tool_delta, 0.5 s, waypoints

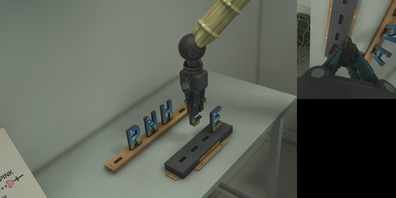R 78 700 1011, -1 100 1, -73 -1 68, 11. Camera 1704, -7 54 84, 99 12 0

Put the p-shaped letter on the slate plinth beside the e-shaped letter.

R507457506501500500489
